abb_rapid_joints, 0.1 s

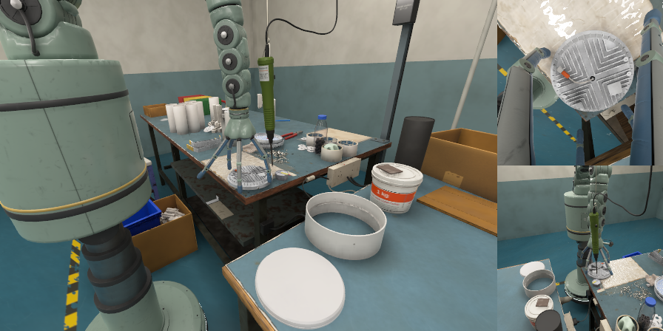R joints 16 22 -10 26 51 3 41, 422 -65 29, 0 0 -100, -1 -100 0, 173, tips 0 -92 193, 137 -45 167, 55 75 193, -55 75 193, -134 -44 170. Torso joints 256. Camera 77 -652 363, 49 78 -40, 84 -55 -4
MoveAbsJ [16.5,22.5,-9.9,26.4,51.4,3.2,41.5], vmax, fine, tool0;
g_MoveTo 173.2;
Set_thumb [0.0,-92.4,193.4];
Set_index [137.2,-44.6,166.7];
Set_middle [54.7,75.3,193.4];
Set_ring [-54.7,75.3,193.4];
Set_little [-133.9,-43.5,169.8];
Set_torso [255.6];

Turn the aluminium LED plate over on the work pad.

MoveAbsJ [16.1,23.4,-8.9,26.0,51.1,2.5,40.4], vmax, fine, tool0;
g_MoveTo 147.1;
Set_thumb [0.0,-89.4,194.4];
Set_index [137.2,-44.6,165.7];
Set_middle [52.7,72.3,194.4];
Set_ring [-52.7,72.3,194.4];
Set_little [-137.9,-44.5,165.8];
